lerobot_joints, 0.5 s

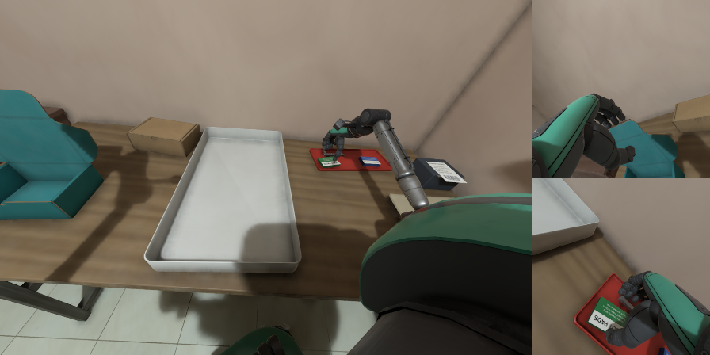R joints 20 53 21 80 49 -74 -6, 503 -608 884, 1 0 -100, 96 -27 1, 61, tips 15 9 125, 21 85 126, 4 85 125, -12 86 122, -27 88 109. L joints 61 26 -17 111 22 -81 21, 630 182 1168, 58 -5 -81, -81 9 -58, 45, tips 15 -17 124, 21 -77 125, 4 -77 125, -13 -78 121, -28 -79 109. Torso joints 223. Base. Head -31 35. Camera 140 -46 1279, 60 -42 -68, -52 -85 8
{"right_j1.pos": 19.8, "right_j2.pos": 53.0, "right_j3.pos": 20.8, "right_j4.pos": 80.5, "right_j5.pos": 49.1, "right_j6.pos": -73.7, "right_j7.pos": -5.7, "right_grip.pos": 64, "right_thumb_x.pos": 15.0, "right_thumb_y.pos": 9.1, "right_thumb_z.pos": 124.6, "right_index_x.pos": 20.9, "right_index_y.pos": 85.3, "right_index_z.pos": 125.5, "right_middle_x.pos": 4.0, "right_middle_y.pos": 85.1, "right_middle_z.pos": 125.1, "right_ring_x.pos": -12.4, "right_ring_y.pos": 85.5, "right_ring_z.pos": 121.8, "right_little_x.pos": -27.4, "right_little_y.pos": 87.6, "right_little_z.pos": 109.0, "left_j1.pos": 61.3, "left_j2.pos": 25.9, "left_j3.pos": -17.4, "left_j4.pos": 110.9, "left_j5.pos": 22.2, "left_j6.pos": -81.0, "left_j7.pos": 21.0, "left_grip.pos": 47, "left_thumb_x.pos": 15.0, "left_thumb_y.pos": -16.8, "left_thumb_z.pos": 123.9, "left_index_x.pos": 21.0, "left_index_y.pos": -76.9, "left_index_z.pos": 125.0, "left_middle_x.pos": 3.7, "left_middle_y.pos": -77.2, "left_middle_z.pos": 125.2, "left_ring_x.pos": -12.9, "left_ring_y.pos": -77.5, "left_ring_z.pos": 121.2, "left_little_x.pos": -27.7, "left_little_y.pos": -79.0, "left_little_z.pos": 109.1, "t1.pos": 223.4, "forward.pos": 0.0, "left.pos": 0.0, "turn_left.pos": 0.0, "pan.pos": -31.4, "tilt.pos": 35.5}

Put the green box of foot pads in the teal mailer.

{"right_j1.pos": 17.3, "right_j2.pos": 50.4, "right_j3.pos": 20.8, "right_j4.pos": 78.9, "right_j5.pos": 48.1, "right_j6.pos": -69.4, "right_j7.pos": -7.2, "right_grip.pos": 64, "right_thumb_x.pos": 15.1, "right_thumb_y.pos": 8.8, "right_thumb_z.pos": 124.6, "right_index_x.pos": 20.9, "right_index_y.pos": 85.5, "right_index_z.pos": 125.5, "right_middle_x.pos": 3.7, "right_middle_y.pos": 85.3, "right_middle_z.pos": 125.2, "right_ring_x.pos": -12.5, "right_ring_y.pos": 85.9, "right_ring_z.pos": 121.8, "right_little_x.pos": -27.5, "right_little_y.pos": 87.6, "right_little_z.pos": 109.0, "left_j1.pos": 61.3, "left_j2.pos": 25.9, "left_j3.pos": -17.4, "left_j4.pos": 110.9, "left_j5.pos": 22.2, "left_j6.pos": -81.0, "left_j7.pos": 21.0, "left_grip.pos": 47, "left_thumb_x.pos": 15.0, "left_thumb_y.pos": -16.8, "left_thumb_z.pos": 123.9, "left_index_x.pos": 20.9, "left_index_y.pos": -76.9, "left_index_z.pos": 125.0, "left_middle_x.pos": 3.7, "left_middle_y.pos": -77.2, "left_middle_z.pos": 125.2, "left_ring_x.pos": -12.9, "left_ring_y.pos": -76.8, "left_ring_z.pos": 121.2, "left_little_x.pos": -28.0, "left_little_y.pos": -78.4, "left_little_z.pos": 109.5, "t1.pos": 223.3, "forward.pos": 0.0, "left.pos": 0.2, "turn_left.pos": 0.0, "pan.pos": -31.4, "tilt.pos": 35.5}
